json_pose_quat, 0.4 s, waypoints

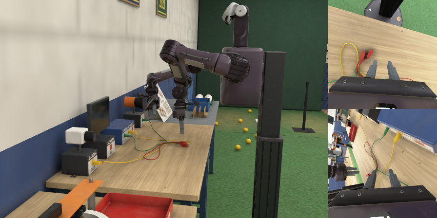R 543 -264 128, -17 76 -63, 56 -45 -69, 36. L 333 -47 96, -11 13 -99, -12 98 14, 30. Base. Camera 106 1804 558, 17 -97 -18, -98 -18 2
{"right": {"position": [0.543, -0.264, 0.128], "rotation": [0.426, -0.851, -0.303, -0.053], "gripper": 0.036}, "left": {"position": [0.333, -0.047, 0.096], "rotation": [0.052, 0.064, -0.994, -0.066], "gripper": 0.030}, "base": [0.000, 0.000, 0.000]}

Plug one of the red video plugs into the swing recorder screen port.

{"right": {"position": [0.525, -0.200, 0.134], "rotation": [0.433, -0.847, -0.306, -0.046]}, "left": {"position": [0.318, -0.066, 0.081], "rotation": [0.008, -0.155, -0.988, -0.014]}}
